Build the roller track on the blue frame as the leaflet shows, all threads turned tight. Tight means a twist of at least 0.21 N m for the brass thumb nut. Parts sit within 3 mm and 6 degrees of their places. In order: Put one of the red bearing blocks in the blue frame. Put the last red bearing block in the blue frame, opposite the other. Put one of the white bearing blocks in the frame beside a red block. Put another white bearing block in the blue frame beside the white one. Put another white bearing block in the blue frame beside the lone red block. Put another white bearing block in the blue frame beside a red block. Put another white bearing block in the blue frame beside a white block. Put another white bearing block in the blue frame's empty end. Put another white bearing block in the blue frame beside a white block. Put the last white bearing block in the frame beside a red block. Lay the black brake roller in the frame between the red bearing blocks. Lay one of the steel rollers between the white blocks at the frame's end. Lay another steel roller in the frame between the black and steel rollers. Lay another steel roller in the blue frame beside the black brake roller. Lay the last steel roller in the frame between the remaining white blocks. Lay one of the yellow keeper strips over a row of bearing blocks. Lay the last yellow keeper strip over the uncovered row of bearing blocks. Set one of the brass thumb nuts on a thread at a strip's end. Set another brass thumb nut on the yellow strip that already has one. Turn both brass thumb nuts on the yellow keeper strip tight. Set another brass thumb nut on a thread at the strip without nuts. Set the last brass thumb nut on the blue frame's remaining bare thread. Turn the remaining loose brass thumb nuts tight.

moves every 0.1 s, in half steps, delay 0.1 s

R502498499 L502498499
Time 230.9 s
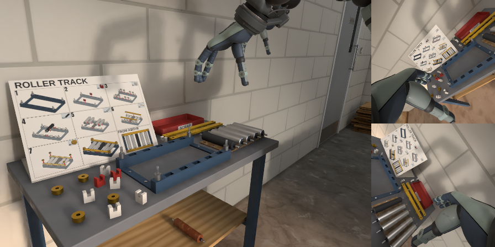C517 R563507494500600500413500550081t513490603i518589604m503590605r489590602e652457488 L519521391499600500586501449080t513510603i518411604m503411605r489410602e603450386

B501503499
B505510495
B511519490
B516529485
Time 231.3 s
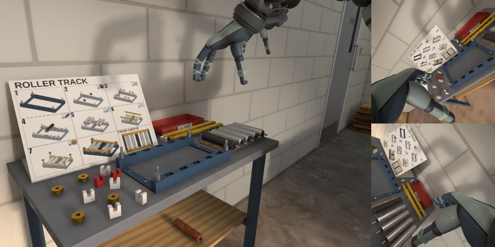C517 R562507494499600500414499551081t513490603i518589604m503590605r489590602e649457486 L517520392499600500585501448080t513510603i518411604m503411605r489410602e599450384

B521538481
B525546477
B529552474
B531556471
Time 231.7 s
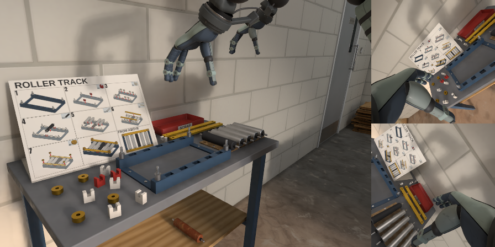C517 R549507488500600500418500557081t513490603i518589604m503590605r489590602e637457476 L497521390499600500582500442080t513510603i518411604m503411605r489410602e580450378

B533559470
B534560470
R501500497 L501500497 B533559470
B532557471
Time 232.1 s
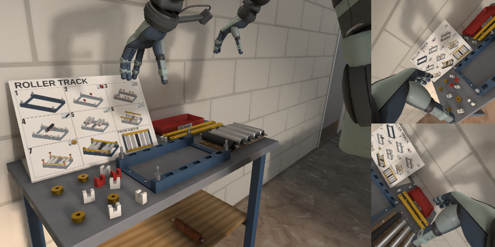C517 R534507484500600500422500563081t513490603i518589604m503590605r489590602e624457467 L476521390499600500577500436080t513510603i518411604m503411605r489410602e561450372

B530553473
B526548476
B522541479
B518532483
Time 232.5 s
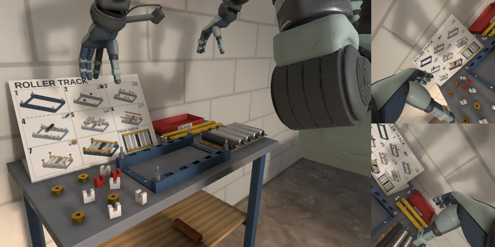C517 R519507481500600500427500569081t513490603i518589604m503590605r489590602e607457456 L454521392500600500572500430080t513510603i518411604m503411605r489410602e537450367

B513523488
B507514493
hold
hold
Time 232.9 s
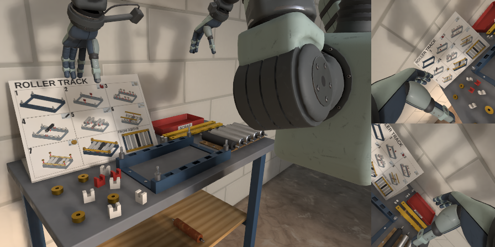C517 R514507481500600500430500571081t513490603i518589604m503590605r489590602e599457452 L445521393500600500570500428080t513510603i518411604m503411605r489410602e526450366

hold
hold
hold
hold
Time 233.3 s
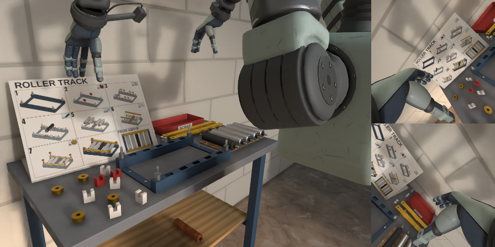C517 R515507481500600500429500571081t513490603i518589604m503590605r489590602e599457452 L447521393499600500570501428080t513510603i518411604m503411605r489410602e526450366

R500498497 E495510
E486527
E480539
E482535
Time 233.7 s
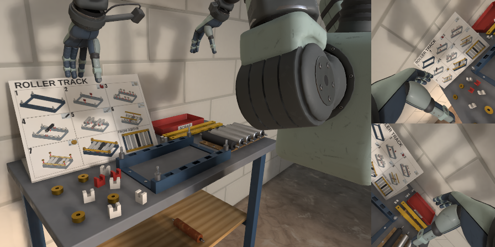C517 R514507481500600500429500571081t513490603i518589604m503590605r489590602e599457452 L446521393499600500570500428080t513510603i518411604m503411605r489410602e525450366

hold
hold
hold
hold
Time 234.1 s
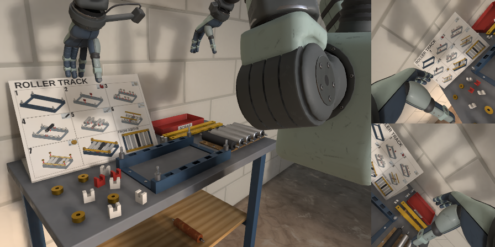C517 R514507481500600500429500571081t513490603i518589604m503590605r489590602e599457452 L446521393499600500570500428080t513510603i518411604m503411605r489410602e525450366

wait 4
L500504497
L499514496500500497500e484498493
L494524494499502496500e476496485
L493532493499502496500e467496479
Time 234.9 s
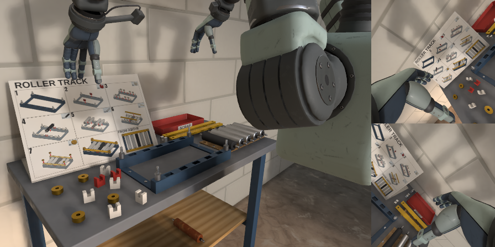C517 R515507481500600500429500571081t513490603i518589604m503590605r489590602e599457452 L446522393500600500570500428080t513510603i518411604m503411605r489410602e524450365

L493540493500502494500e462498476
L494548494499502493500e453498471
L499554496497504492500e447500465
L501558496497506492500e442502460
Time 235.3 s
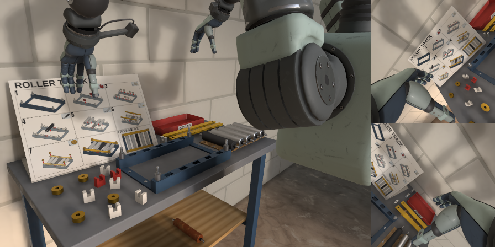C517 R514507481500600500429500571081t513490603i518589604m503590605r489590602e599457452 L444532392505600499568495427080t513510603i518411604m503411605r489410602e514449358

L507562499498508490500e437508452
L511564500498510490500e433512448
L517562503499512493500e432518444
L521556507499512493500e432524438
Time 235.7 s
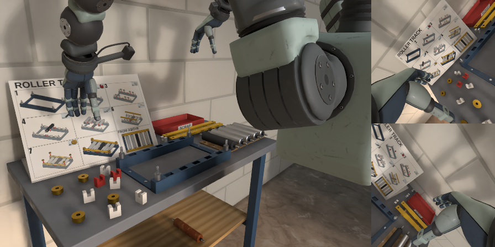C517 R514507481500600500429500571081t513490603i518589604m503590605r489590602e599457452 L446546392512599497563490423080t513510603i518411604m503411605r489410602e501451347

L528550508499514493500e430532434
L530542510500516494500e433538431
L533532510501516496500e436546431
L531522508503518497500e440552430
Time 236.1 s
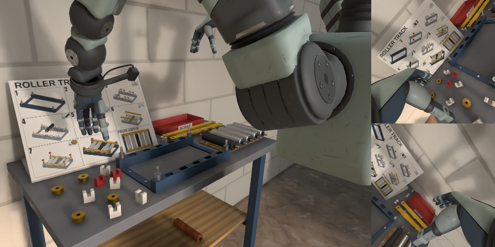C517 R514507481500600500429500571081t513490603i518589604m503590605r489590602e599457452 L450555394516599495555487418080t513510603i518411604m503411605r489410602e490456336

L528512505504518499500e444560428
L524504501504516501500e450566428
L520496497504516504500e458570431
L514490491504516504500e465574435
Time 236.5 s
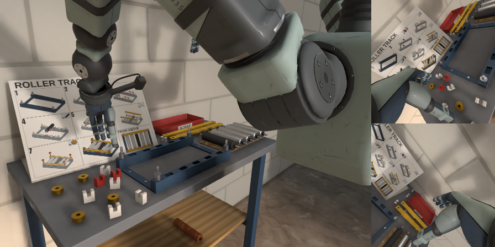C517 R514507481500600500429500571081t513490603i518589604m503590605r489590602e599457452 L456559395517598495544488411080t513510603i518411604m503411605r489410602e479468320

L507484484504514507500e473576437
L501482476506510508500e480576441
L498480470506508508500e487574445
L494482466503506508500e491572452
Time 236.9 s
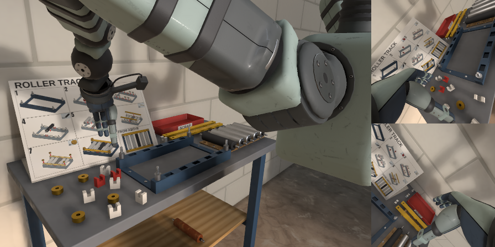C517 R514507481500600500429500571081t513490603i518589604m503590605r489590602e599457452 L457556391511599498535494407080t513510603i518411604m503411605r489410602e472488302

L491484460502506510500e497570458
L490486459500504508500e501562462
L491488458501502507500e505558466
L491492458501500507500e508552472
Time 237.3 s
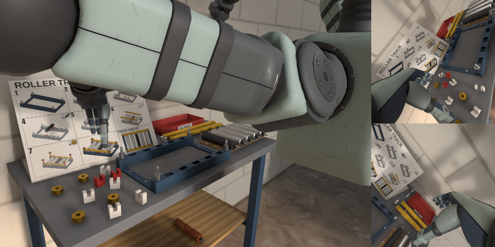C517 R514507480500600500429500571081t513490603i518589604m503590605r489590602e599457452 L454553384506600500533498405080t513510603i518411604m503411605r489410602e472500295

L493494459500500506500e508546477
L495494465500500506500
L495498470499498504500
L497498477
